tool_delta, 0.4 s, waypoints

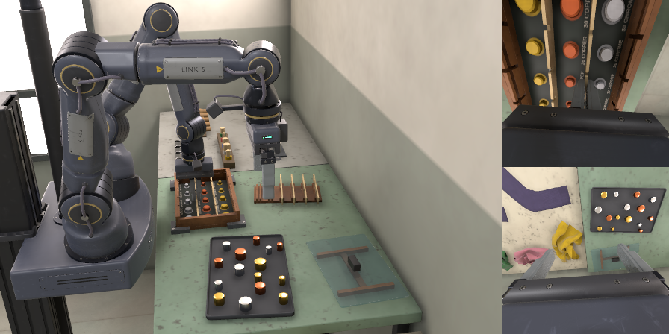R 10 476 955, 0 100 0, -13 0 99, 110. L -191 809 1508, -1 100 0, -99 -1 -14, 3. Base. Camera 840, -1 43 90, 100 3 0

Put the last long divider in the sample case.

R500500500 L501500499501500500513 B500500500
